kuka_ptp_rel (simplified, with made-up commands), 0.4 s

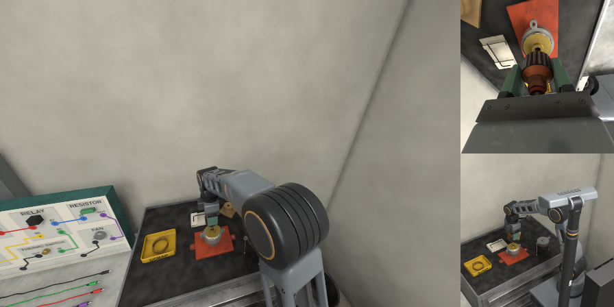R joints -14 14 104 1 63 -76, 471 106 166, -1 1 -100, -100 0 1, 51. Torso joints 575. Base. Camera 29 143 673, 86 -23 -46, -25 -97 0

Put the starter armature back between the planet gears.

PTP_REL {A1 0.03, A2 1.60, A3 2.09, A4 0.01, A5 -3.68, A6 -0.06}
GRIP(40.6)
